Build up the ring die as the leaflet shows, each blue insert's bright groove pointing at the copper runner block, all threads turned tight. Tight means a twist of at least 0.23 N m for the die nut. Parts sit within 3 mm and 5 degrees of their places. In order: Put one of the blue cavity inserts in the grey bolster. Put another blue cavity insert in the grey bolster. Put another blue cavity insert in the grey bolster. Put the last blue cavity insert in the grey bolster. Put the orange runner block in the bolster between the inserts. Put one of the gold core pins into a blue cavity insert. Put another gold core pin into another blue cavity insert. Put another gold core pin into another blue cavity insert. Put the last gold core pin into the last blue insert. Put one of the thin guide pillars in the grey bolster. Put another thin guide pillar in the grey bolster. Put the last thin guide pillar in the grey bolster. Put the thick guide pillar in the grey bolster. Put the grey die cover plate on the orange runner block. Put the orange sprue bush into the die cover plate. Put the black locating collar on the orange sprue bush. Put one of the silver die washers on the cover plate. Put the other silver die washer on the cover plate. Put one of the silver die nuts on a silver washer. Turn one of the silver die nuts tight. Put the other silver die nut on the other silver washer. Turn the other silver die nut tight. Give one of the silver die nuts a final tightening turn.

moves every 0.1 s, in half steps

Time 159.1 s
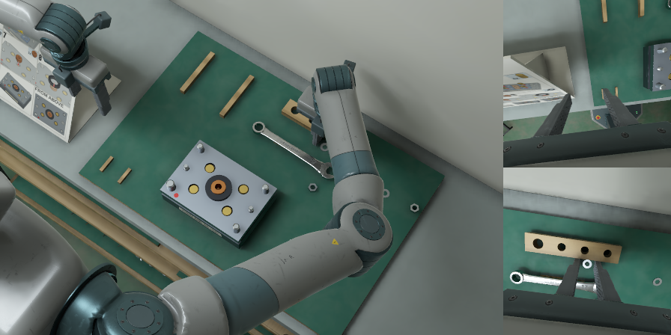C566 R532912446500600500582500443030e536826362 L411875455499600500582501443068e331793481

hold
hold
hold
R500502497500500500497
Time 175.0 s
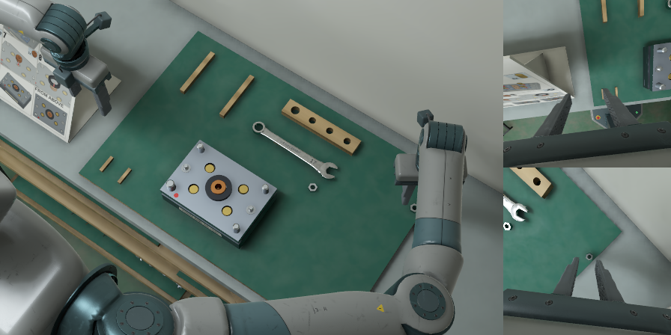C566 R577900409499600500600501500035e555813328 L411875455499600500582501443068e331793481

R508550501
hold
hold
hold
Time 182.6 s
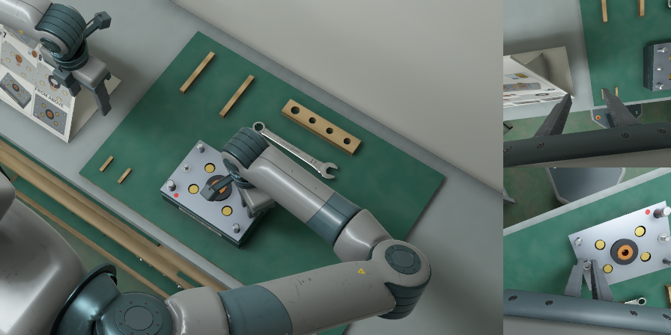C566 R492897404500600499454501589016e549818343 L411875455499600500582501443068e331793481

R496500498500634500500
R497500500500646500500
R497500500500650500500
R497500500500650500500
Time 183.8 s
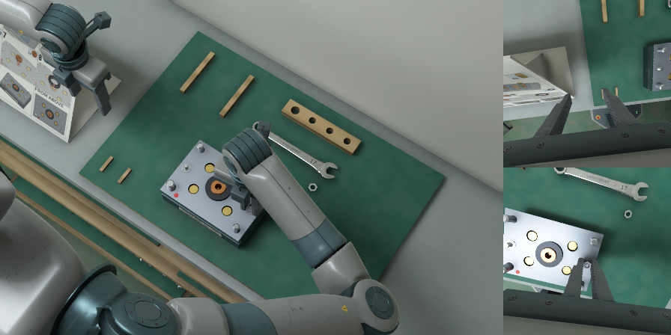C566 R492897404500600500582500443016e539842334 L411875455499600500582501443068e331793481

R496500495500652500500
R496500495500650500500
R496500495500650500500
R495500497500642500500e450554492
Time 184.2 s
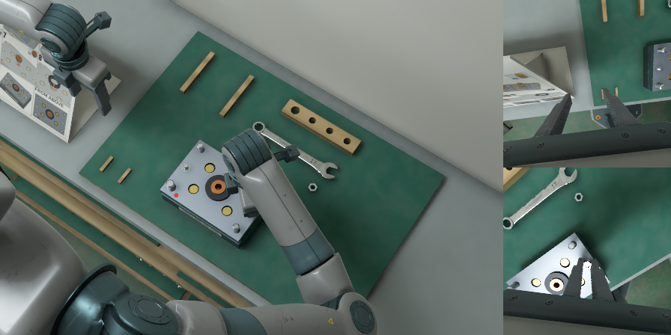C566 R493897404501600500510500400016e531851332 L411875455499600500582501443068e331793481

R495500497500602500500
R495500497500556500500
hold
hold
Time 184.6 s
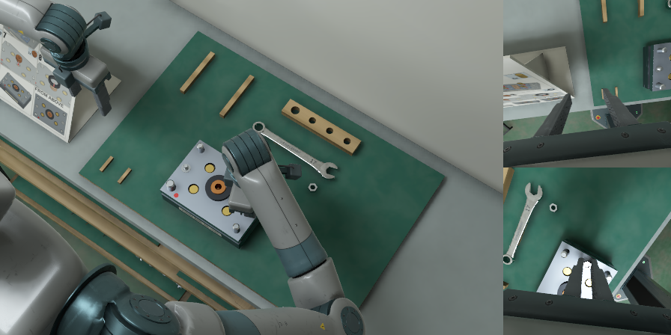C566 R493897404501600500476500403016e527856331 L411875455499600500582501443068e332793481

hold
hold
R496498498500500500512
Re508492504
hold
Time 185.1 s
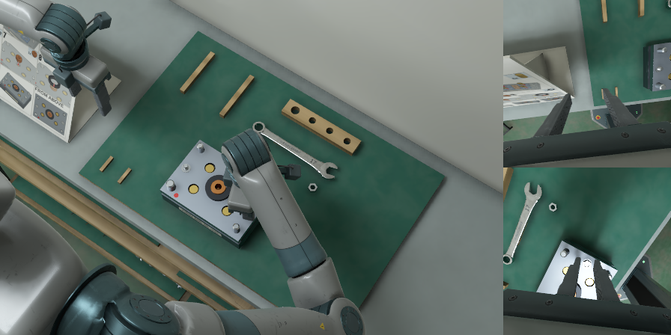C566 R492897404501600500476500403028e527856331 L411875455499600500582501443068e331793481

hold
R500498497501476502500e525474505
R502498499501432502500
R502498499500390500500
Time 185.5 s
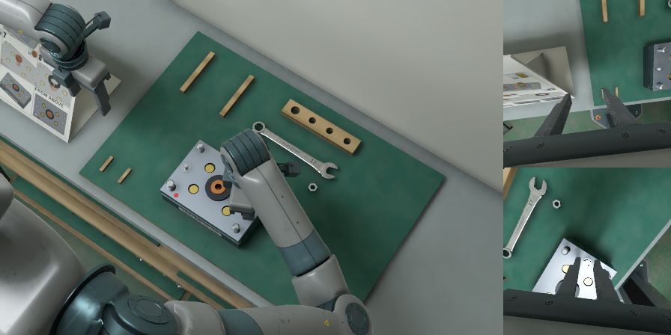C566 R492897404501600500489500401028e531852332 L410875455499600500582501443068e331793481

R499498498498366501500
R499498498498356501500e545440517
R499498498500354503500
R499498498500352503500
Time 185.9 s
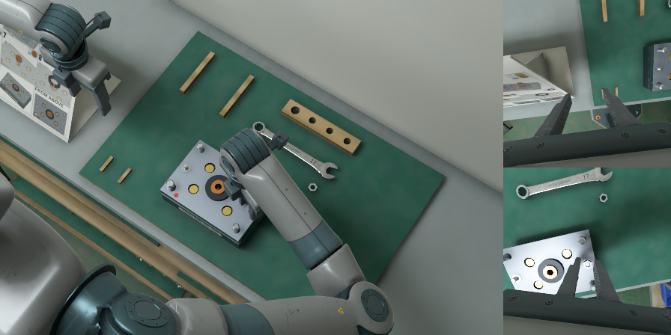C566 R492897404501600500556500417028e538843334 L410875455499600500582501443068e331793481

R499498498501352502500
R499498498500350500500
R499498498500350500500
R497498497500352500500
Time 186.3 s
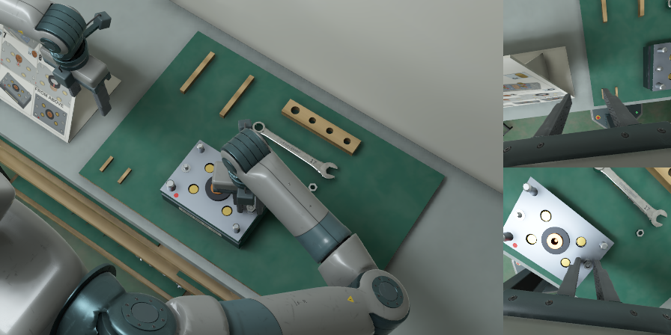C566 R492897404500600500600500500028e543834337 L411875455499600500582501443068e332793481

R499498496500352500500
R499498496498352501500e522448521
R499498498498350501500
R499498498500352500500
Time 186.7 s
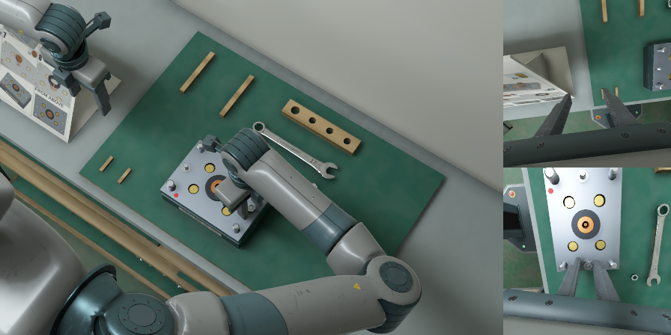C566 R492897404500600500572500569028e547826340 L411875455499600500582501443068e331793481

R500498497501352502500
R500496497501352502500
R500496497501350502500
R499498496500350500500
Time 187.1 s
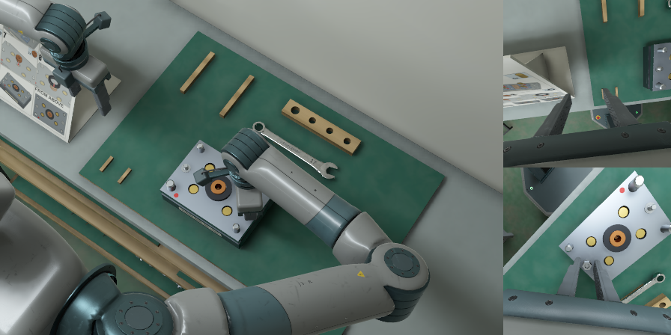C566 R492897404500600500483500598028e549819342 L411875455499600500582501443068e331793481

R499498496500350500500
R500498497500352500500
R500498497500352500500
R500498497500352500500
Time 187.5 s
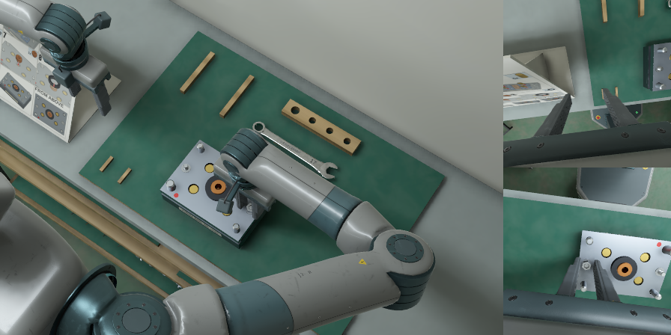C566 R492897404500600500413500550028e551812345 L410875455499600500582501443068e331793481

R500498497498350501500e505454525
R502498499498372501500
R502498499500418500500
hold
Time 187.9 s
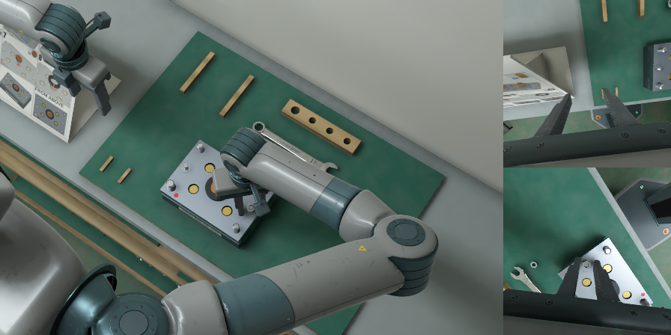C566 R492897404501600500402500478028e552806349 L410875455499600500582501443068e331793481

hold
hold
hold
R499498498500500500480
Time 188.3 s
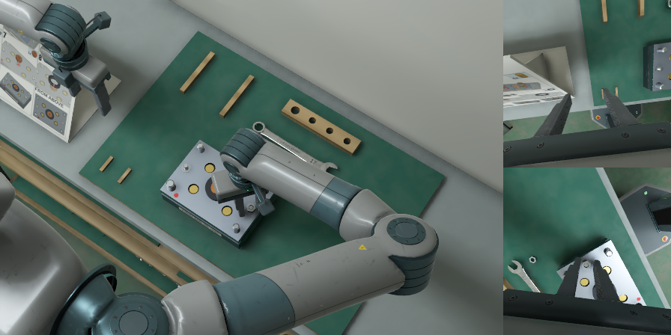C566 R492897404501600500404501473028e552805349 L410875455499600500582501443068e331793481

hold
hold
hold
R496498498501506502500
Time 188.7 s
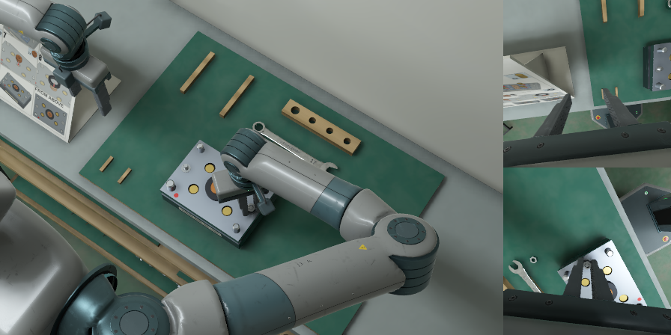C566 R492897404501600500404501473016e552805349 L411875455499600500582501443068e331793481

R496498498501544502500
R496500498500590500500
R496500498500628500500
R496500498500644500500
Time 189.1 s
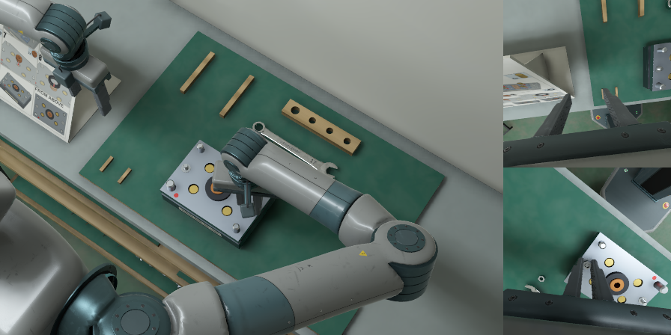C566 R492897404501600499403501524016e551809347 L411875455499600500582501443068e331793481

R496500498501650502500
R496500498501650502500
R496500498500650500500
R496500498500650500500e490538485
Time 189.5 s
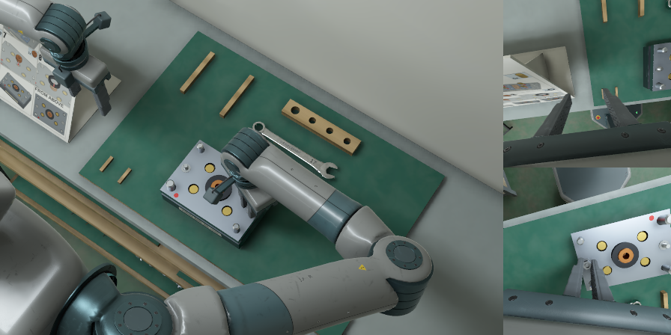C566 R492897404500600499455500589016e550816344 L411875455499600500582501443068e331793481

R496500498500650500500
R496500498500650500500
R496500498500650500500
R496500498500650500500
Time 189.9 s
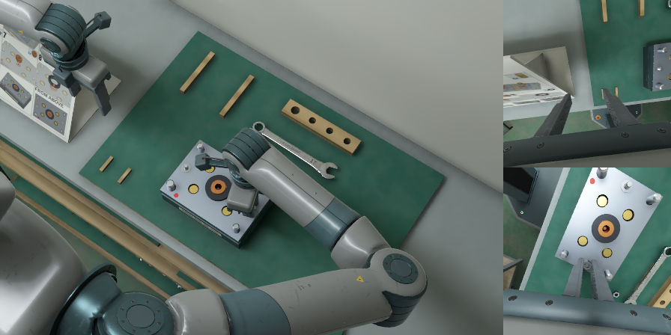C566 R492897404500600500540500592016e548823341 L411875455499600500582501443068e331793481

R496500498500650500500
R496500498500652500500
R497500497500652500500
R497500497500650500500
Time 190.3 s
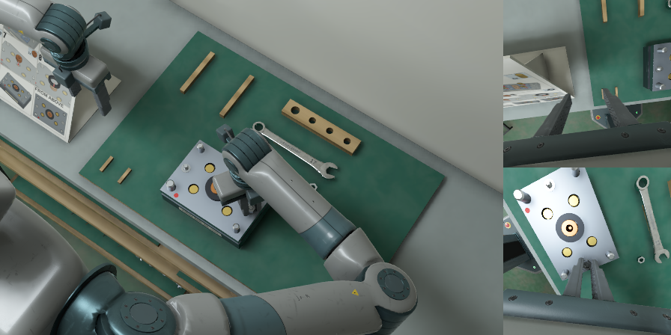C566 R492897404500600500592500539016e545831337 L411875455499600500582501443068e331793481

R497500497500650500500e477544488
R497500497500650500500
R497500497500650500500
R497500497500650500500
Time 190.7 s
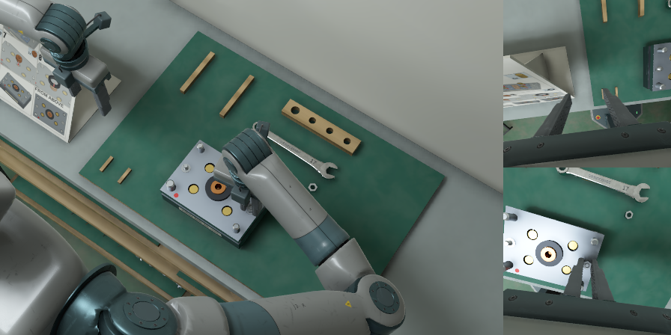C566 R492897404500600501584500445016e541838335 L411875455499600500582501443068e331793481

R497500497500650500500
R497498497500652500500
R497498497500652500500
R496498495500646500500e454554491
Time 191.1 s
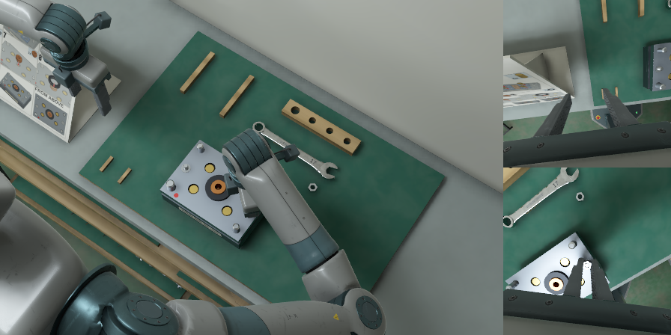C566 R492897404501600500512500401016e534848332 L411875455499600500582501443068e331793481

R497498497500606500500
R496498498500560500500
hold
hold
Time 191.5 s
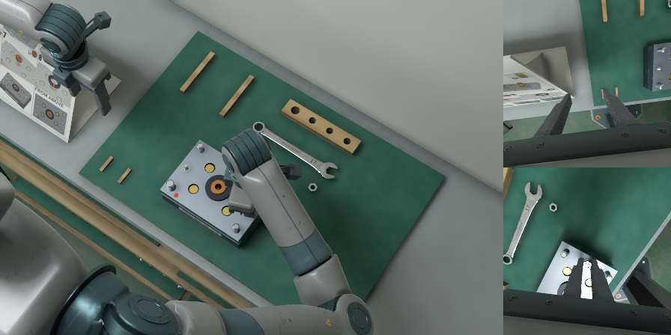C566 R492897404501600500476500403016e530853332 L411875455499600500582501443068e331793481

hold
hold
R496498498500500500512
hold
hold
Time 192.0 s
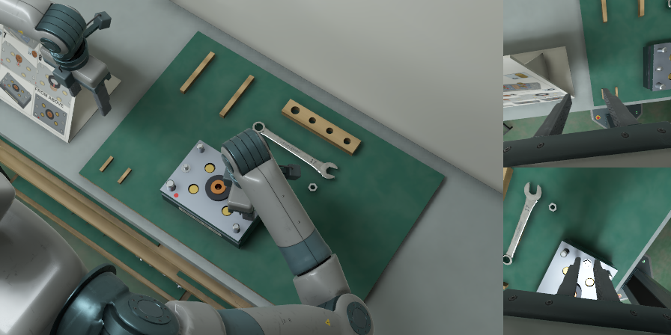C566 R492897404501600500475500403028e530853332 L411875455499600500582501443068e331793481

hold
R500500497501478502500
R500500497501432502500
R500498497500390500500
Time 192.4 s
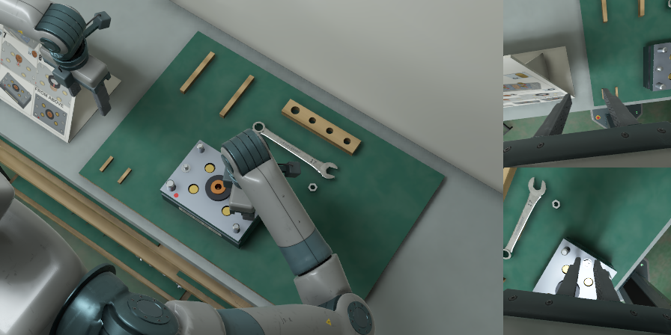C566 R492897404500600500488500401028e531852332 L410875455499600500582501443068e331793481

R500498500500364500500
R500498500500356500500
R499498498498352501500
R499498498498352501500e540440517
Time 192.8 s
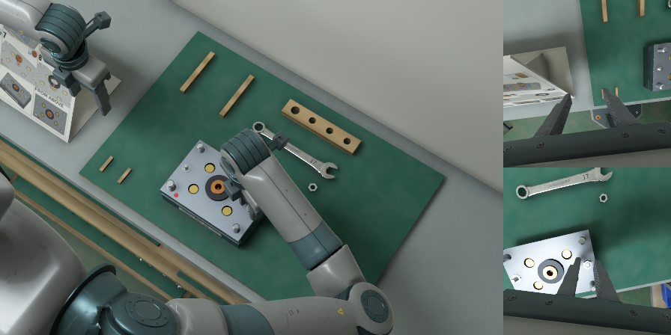C566 R492897404501600501556500417028e538843334 L410875455499600500582501443068e331793481

R499498498498350501500
R500498497500352503500
R497498497501352502500
R497498497501352502500
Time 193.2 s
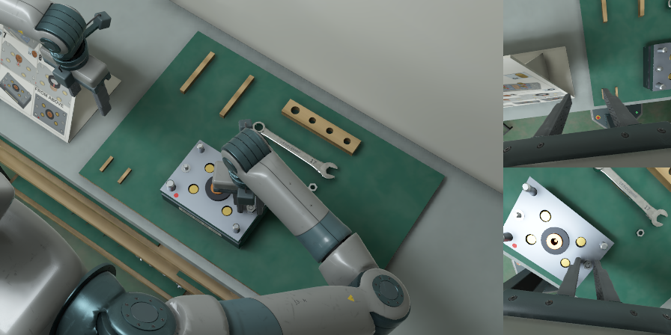C566 R492897404500600500599500489028e543834337 L410875455499600500582501443068e332793481

R497498497500350500500
R500498497500350500500
R499498498500352500500
R499498498500352500500
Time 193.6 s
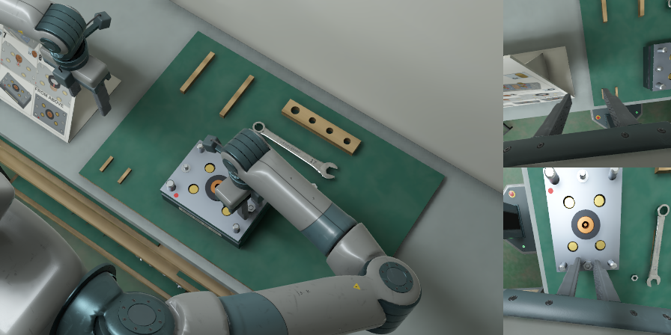C566 R492897404500600500564500577028e547826339 L410875455499600500582501443068e332793481

R499498496500352500500
R499498496500350500500
R500498497498350501500e515452521
R500498497498350501500
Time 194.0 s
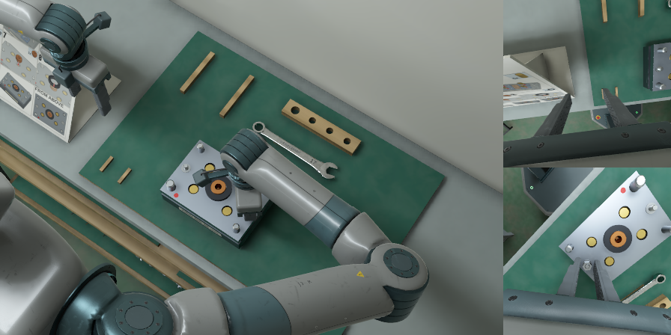C566 R492897404500600500482500598028e549819342 L411875455499600500582501443068e332793481

R500498497498352501500
R500498497501352502500
R500496497501352502500
R500496497501352502500
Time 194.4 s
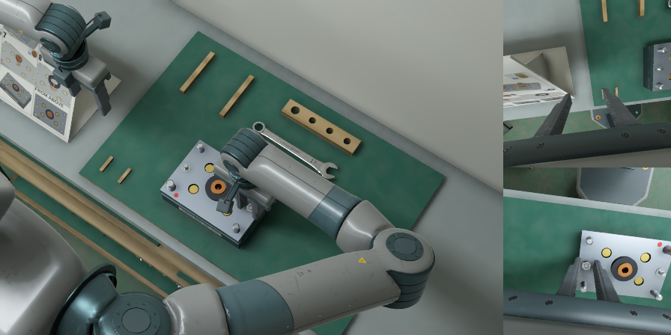C566 R492897404500600500413500550028e551812346 L410875455499600500582501443068e331793481

R500498497500352500500
R502498499500372500500
R502498499500418500500
hold
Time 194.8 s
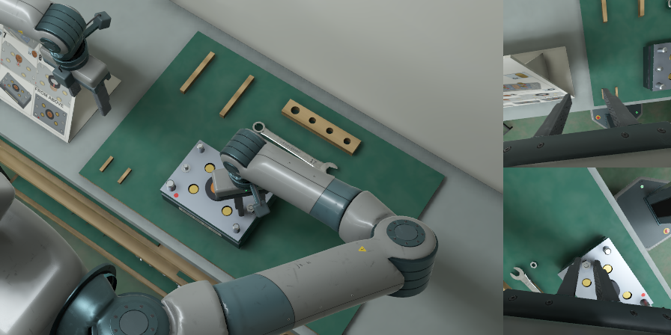C566 R492897404501600500402501478028e552806348 L410875455499600500582501443068e331793481

hold
hold
hold
R499500498500500500480
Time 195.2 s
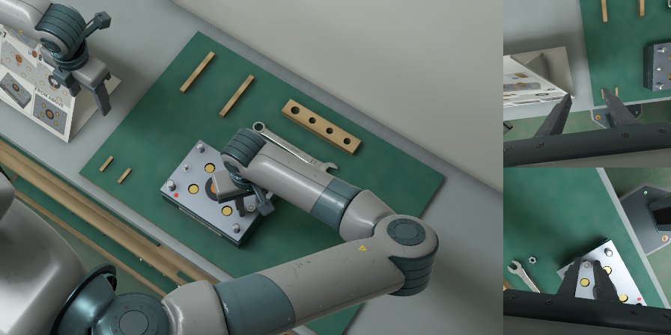C566 R492897404500600500404500473028e552806349 L411875455499600500582501443068e331793481

hold
hold
hold
R497498497500506500500
R497498497500544500500
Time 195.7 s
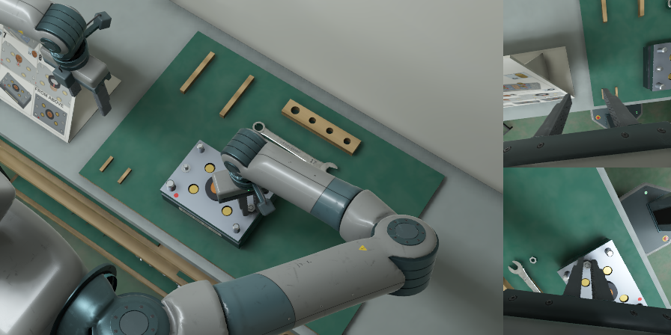C566 R492897404501600500403501474016e552806349 L411875455499600500582501443068e331793481

R496500498500590500500e498522491
R496500498500626500500
R496500498500644500500
R496500498500648500500
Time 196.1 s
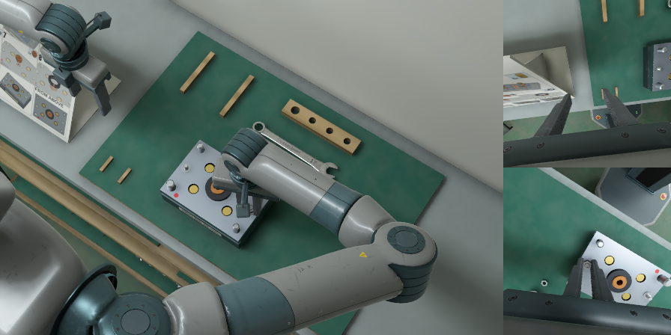C566 R492897404500600500403500523016e551810346 L411875455499600500582501443068e331793481

R496500498500650500500
R496500498500650500500
R496500498500652500500
R496500498500652500500e490538485
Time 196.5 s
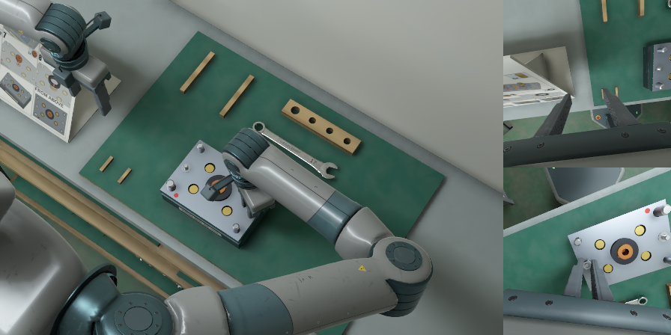C566 R492897404500600500465500594016e550818343 L411875455499600500582501443068e331793481

R496500498500650500500
R496500498500650500500
R496500498500650500500
R496500498500650500500
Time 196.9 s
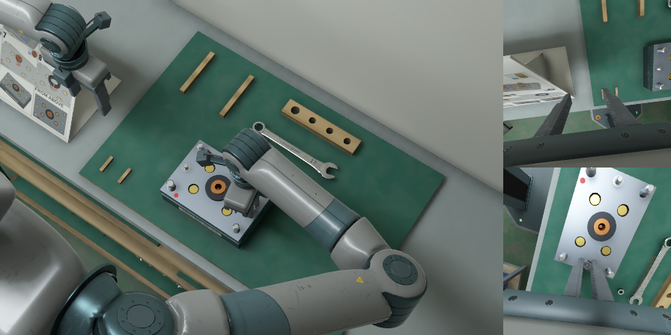C566 R492897404500600500550500587016e548824340 L411875455499600500582501443068e331793481

R496500498500650500500
R496500498500650500500
R496500498500650500500
R497500497500650500500
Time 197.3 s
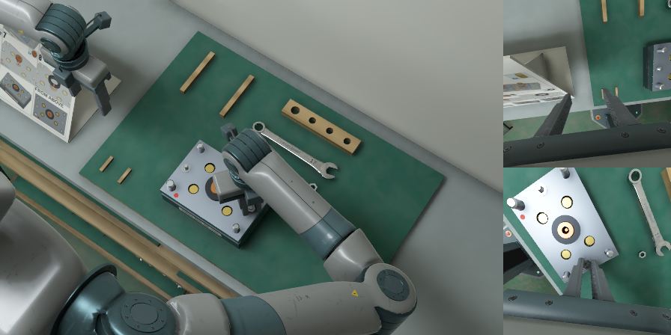C566 R492897404500600500598500518016e544832337 L411875455499600500582501443068e331793481

R497500497500652500500
R497500497500652500500e471548487
R497498497500652500500
R497498497500650500500
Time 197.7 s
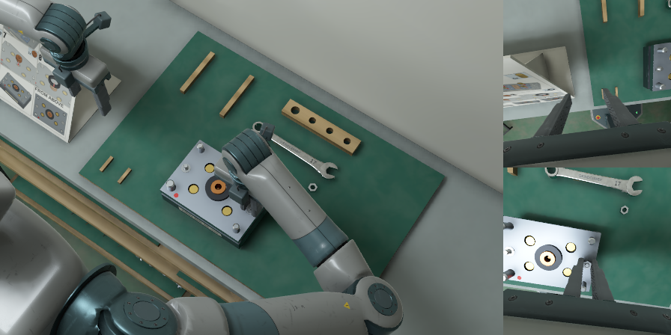C566 R492897404500600500577500436016e540841334 L411875455499600500582501443068e331793481

R497498497500650500500
R497498497500650500500
R497498497500646500500
R497498497500608500500
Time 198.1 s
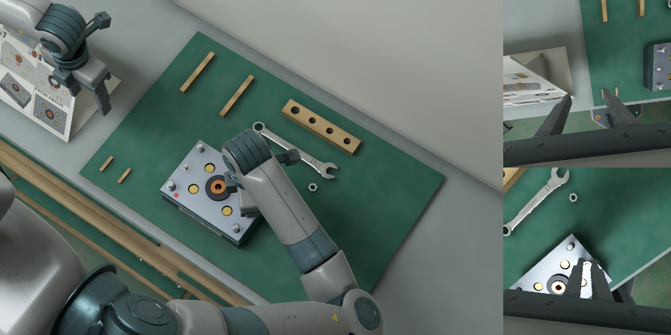C566 R492897404500600500501500400016e533850332 L411875455499600500582501443068e331793481

R497498497500560500500
hold
hold
hold
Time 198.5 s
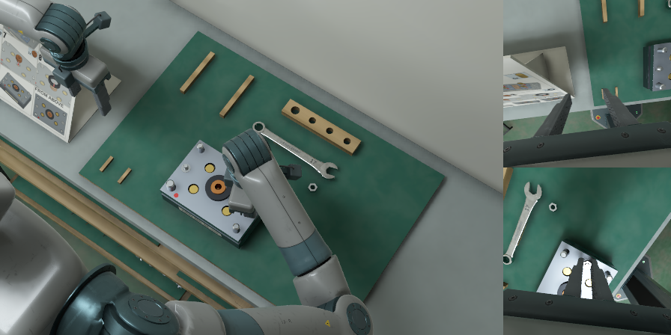C566 R492897404500600500476500403016e530853331 L411875455499600500582501443068e331793481

hold
R496498498500502500512
hold
hold
